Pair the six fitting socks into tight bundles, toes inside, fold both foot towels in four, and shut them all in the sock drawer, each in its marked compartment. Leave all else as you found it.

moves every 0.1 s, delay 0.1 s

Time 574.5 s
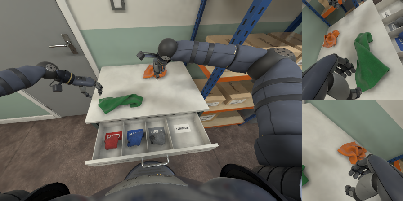C552 R510595370500600499486501599024t515527624i521566625m504567625r487567621l472568610e589545317 L419615350500600500412500453038t515480624i521426625m504427625r488426622l472424609e373545270 E495552

R503500499 L518499507500503500500 B503500517
R503500500500501500500 L517499507500503500500 B503500515
R504500500 L517500507500504500500 B502500513
R504500499 L515500506500503500500 B502500512
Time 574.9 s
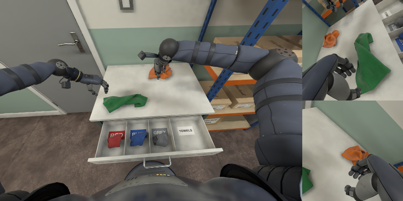C552 R511595370500600499487501599024t515527624i521566625m504567625r487567621l472568610e591545317 L427615354500600500409500458038t515480624i521426625m504427625r488426622l472424609e377545276 E495552

R505499499500501500500 L512500504501503500500 B502500510
R504499499 L510500504 B501500508
R505500500500501500500 L509500504500502500500 B501500505
R506500500 L508499503e505497506
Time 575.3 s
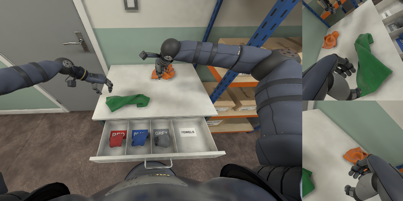C552 R513595370500600499488501599024t515527624i521566625m504567625r487567621l472568610e592545316 L432615356500600500408500461038t515480624i521426625m504427625r488426622l472424609e379546279 E495552

R506500500500501500500 L507500502500501500500e504497505
R505500499 L505500502e503499504
R503499499 L503499501
R502500499500501500500 L501499501500501500500
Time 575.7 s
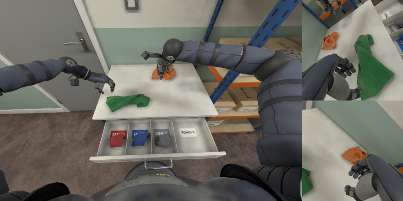C552 R515594370500600499489501599024t515527624i521566625m504567625r487567621l472568610e593545315 L434614357500600500407500462038t515480624i521426625m504427625r488426622l472424609e380545281 E495552

hold
hold
hold
L500500499
hold
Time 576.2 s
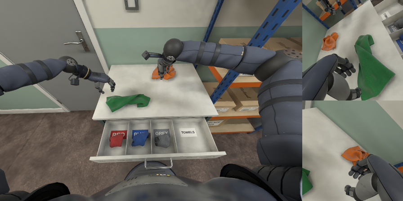C552 R515595370500600499490501600024t515527624i521566625m504567625r487567621l472568610e594545315 L434614357500600500407500463038t515480624i521426625m504427625r488426622l472424609e380545281 E495552

hold
L499501501500495500500t500498500r500501500l500501500
L498502501500490500500t501491499i500503500m500502500
L497502501500488500500t500497500i500501500m500501500
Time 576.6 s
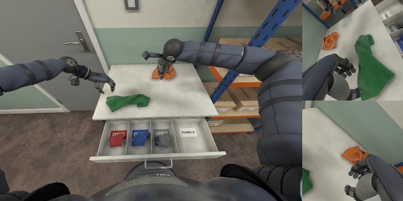C552 R515595370500600499490501600024t515527624i521566625m504567625r487567621l472568610e593545315 L434615357500600500409500458037t515479624i521426625m504427625r488426622l472425609e380544280 E495552

L497502501500488500500t500502500i500501500
L497502502500487500500
L497503502500486500500
L497503502501485500500
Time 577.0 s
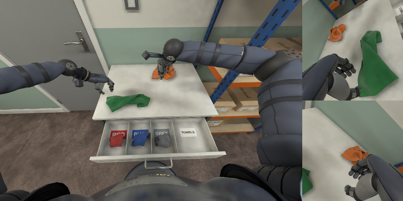C552 R515595370500600499490501600024t515527624i521566625m504567625r487567621l472568610e594545315 L432616358500600500419500441035t515478624i521428625m504428625r488427622l472425609e379542278 E495552

L497504502501485500500
L497504502500485500500
L497505503500484500500e500496499
L497505503500483500500e499498498
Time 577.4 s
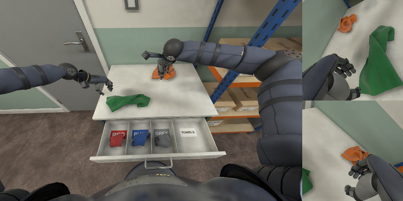C552 R515595370500600499490501600024t515527624i521566625m504567625r487567621l472568610e594545315 L431618359500600500435500424036t515479624i521428625m504428625r488427622l472425609e378539277 E495552

L497505503500483500500e500499500
L498505502500483500500e500500500
L499506502500483500500e500504501
L498506503500482500500e501507503
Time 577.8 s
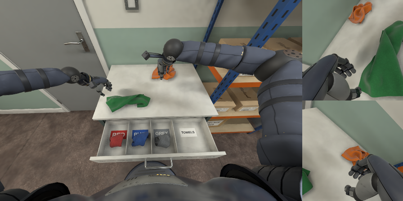C552 R515595370500600499490501600024t515527624i521566625m504567625r487567621l472568610e594545315 L430620360500600500456500410036t515479624i521428625m504428625r488427622l472425609e378540277 E495552

L498505504500482500500e499510501
L498505504500483500500e500514503
L498506504500483500500e502511505
L499506504501483500500e504505506
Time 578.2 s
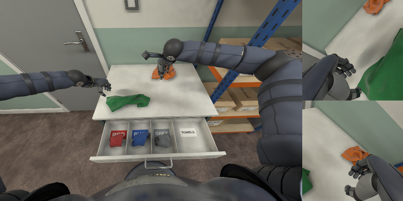C552 R515595370500600499490501600024t515527624i521566625m504567625r487567621l472568610e594545315 L429623361500600500481500402036t515479624i521428625m504428625r488427622l472425609e379545279 E495552

L500506504501483500500e505504507
L499506504500484500500
L499507503500485500500
L499508502500485500500
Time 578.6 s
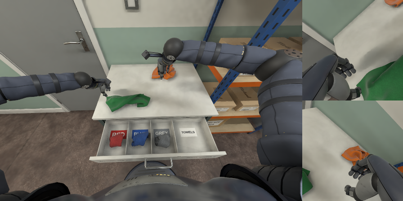C552 R515594370500600499490501600024t515527624i521566625m504567625r487567621l472568610e593544315 L428625363500600500506500400036t515479624i521428625m504428625r488427622l472425609e381546282 E495552

L500509501500487500500
L501511500500492500500
L500514500
L500515500
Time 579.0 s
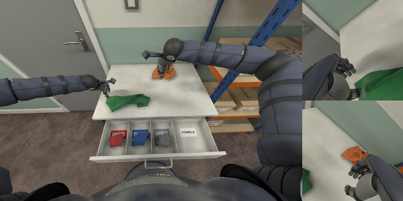C552 R515594370500600499490501600024t515527624i521566625m504567625r487567621l472568610e593544315 L428629364500600500522500402036t515479624i521428625m504428625r488427622l472425609e383549284 E495552

L500514499
L500509500
hold
hold
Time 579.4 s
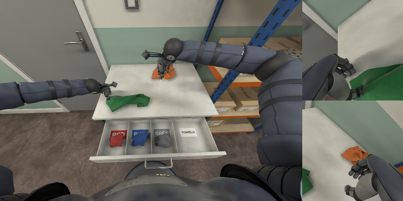C552 R515594370500600499490501600024t515527624i521566625m504567625r487567621l472568610e594544315 L428635364500600500522500402036t515479624i521428625m504428625r488427622l472425609e383552285 E495552

hold
hold
L500502500
L500503500
L500503499
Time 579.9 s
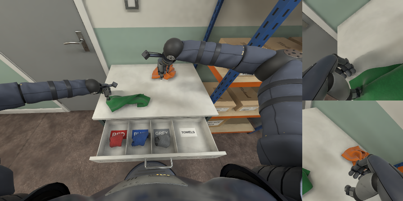C552 R515594370500600499490501600024t515527624i521566625m504567625r487567621l472568610e594544315 L428635364500600500521500402036t515479624i521428625m504428625r488427622l472425609e383552285 E495552

L500504499
L500504500
L500504500t500500501
Lt500500501
hold
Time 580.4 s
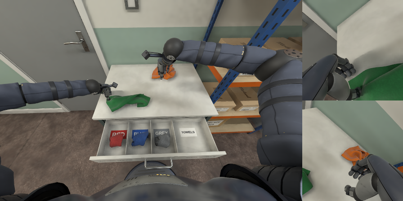C552 R515594370500600500490500600024t515527624i521566625m504567625r487567621l472568610e593544315 L428635364501600500521500402036t514479625i521428625m504428625r488427622l472425609e383552286 E495552

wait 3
Lt501496500i500502500m500503500r500504500l500504500
L500504499t501494500i500504501m500504501r500506500l500505500
L500504498m500504500r500506500l500505500
L499504497t501494500i500505500m500505500r500506500l500505500
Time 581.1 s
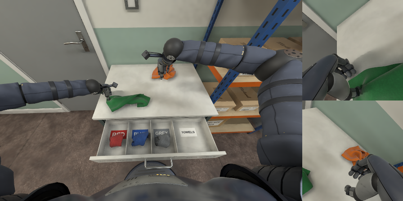C552 R515594370500600500490500600024t515527624i521566625m504567625r487567621l472568610e593544316 L428635364500600500521500402029t514475625i521431626m504432626r488432622l472430609e383552286 E495552

L499504497t501494500i500507500m500506500r500506500l500505500
L500505498t500494500i500507500r500506500l500505500
L500505498t500494500i500506500m500505500r500506500l500505500
L500504497t500493500i500507500m500506500r500506500l500505500
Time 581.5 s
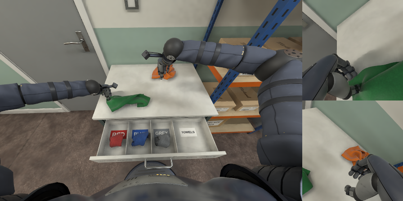C552 R515594370500600500490500600024t515527624i521566625m504567625r487567621l472568610e593544316 L429635363501600500521500402017t514470625i521439626m504438626r488440622l472436609e383552285 E495552

L499504497t501493500i500507500m500506500r500506500l500505500
L499505498t501493499i500507499m500506499r500506500l500505500
L500505497t500492499i500507499m500506499r500506499l500505500
L500505497t500493499i500506499m500506499r500506499l500505500
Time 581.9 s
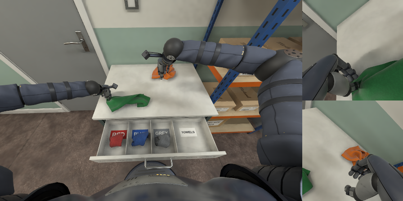C552 R515594370500600500490500600024t515527624i521566625m504567625r487567621l472568610e593544316 L429635361501600501521500402003t515464625i521446626m504445625r488448622l472443609e382553285 E495552

L500505497t500499500i500506499m500505500r500505500l500505500
L499505497i500502499m500506499l500505500
L499505496m500507499l500505500
Lt501490497i499506498m500503498
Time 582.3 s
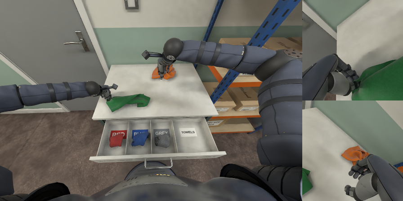C552 R515594370500600499490501600024t515527624i521566625m504567625r487567621l472568610e593544315 L429635361500600501521501402002t515464625i522447626m504448627r488453622l472449609e382553284 E495552

Lt503477491i498514495m501506496
Lt504465484i498520491m501509494
Lt505462480i498522489m501511494
L499505498t506462480
hold
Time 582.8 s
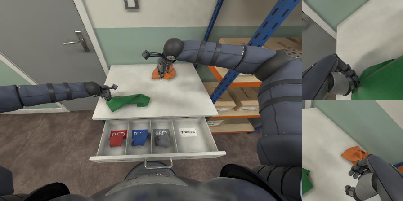C552 R515594370500600500490500600024t515527624i521566625m504567625r487567621l472568610e593544315 L429635360500600501521501402000t514462625i521447626m503447626r488453622l472451609e382553284 E495552

L499505499
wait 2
L499501499
L500496498
L501491499
L501487500500500501500
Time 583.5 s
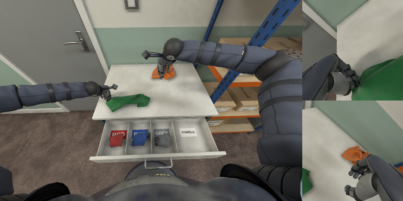C552 R515594370500600499490501600024t515527624i521566625m504567625r487567621l472568610e594544315 L429634360500600500521500402000t514462625i521447626m503447626r488453622l472451609e382552283 E495552

L501485500
L502485500
L502486500499500500500e500491500
L501486500e500489499
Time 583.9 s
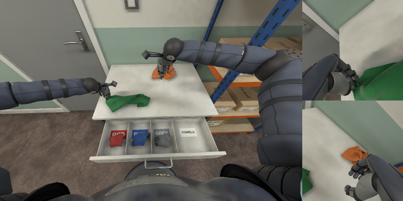C552 R515594370500600499490501600024t515527624i521566625m504567625r487567621l472568610e593544315 L430628360500600500522500402000t514462625i521447626m503447626r488453622l472451609e381549283 E495552

L501487500
L502490499
L501492501
hold
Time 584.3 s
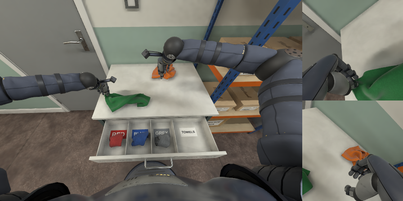C552 R515593370500600499490500600024t515527624i521566625m504567625r487567621l472568610e593544315 L430622360500600500522500402000t514462625i521447626m503447626r488453622l472451609e381545282 E495552

L500500500
hold
hold
L502494499500501500500
L504486498500502500500
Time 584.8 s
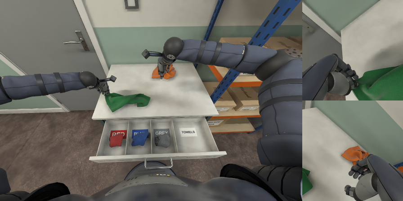C552 R515593370500600499490501600024t515527624i521566625m504567625r487567621l472568610e594544315 L431621360500600500521500402000t514462625i521447626m503447626r488453622l472451609e381545282 E495552

L505482497500502500500
L505481497500502500500
L505480498500502500500
L505480497500502500500
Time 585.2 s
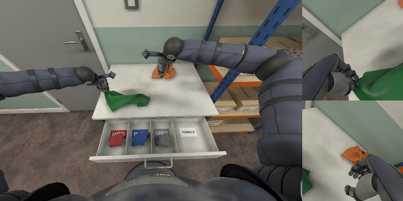C552 R515593370500600499490501600024t515527624i521566625m504567625r487567621l472568610e594544315 L433612359499600500517500402000t514462625i521447626m503447626r488453622l472451609e381542281 E495552

L506479497500502500500
L506478498500502500500e500488497
L506477497499503500500e500488497
L507476497499503500500e500488497
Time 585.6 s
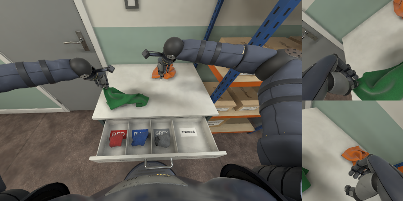C552 R515593370500600499490501600024t515527624i521566625m504567625r487567621l472568610e593544315 L435603358499600500514500401000t514462625i521447626m503447626r488453622l472451609e380537280 E495552

L507475498500503499500e501488497
L507476498
L507475498500502500500
L508474498
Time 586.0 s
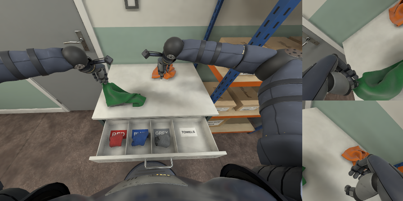C552 R515593370500600499490501600024t515527624i521566625m504567625r487567621l472568610e594544315 L439592357500600500511500401000t514462625i521447626m503447626r488453622l472451609e381533278 E495552

L508474498500502500500
L508473498500502500500
L508474498500502500500
L508473499e505486500
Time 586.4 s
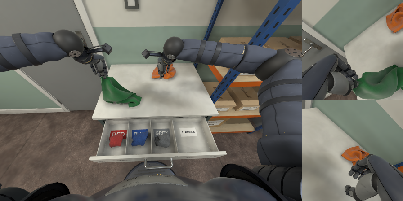C552 R515593370500600499490501600024t515527624i521566625m504567625r487567621l472568610e594544315 L442581356500600500508500400000t515462625i521447626m503447626r488453622l472451609e382528278 E495552

L508473499500501500500e506485500
L508473498500502500500
L508474498
L508474499500501500500
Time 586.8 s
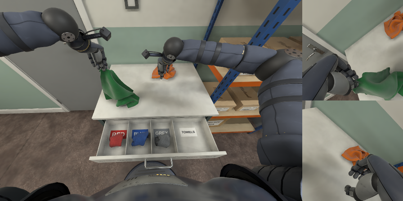C552 R515593370500600499490501600024t515527624i521566625m504567625r487567621l472568610e593544315 L446569355500600500506500400000t515462625i521447626m503447626r488453622l472451609e384523278 E495552

L507474499500502500500
L507474498
L506474498500501500500
L506474498e507486499
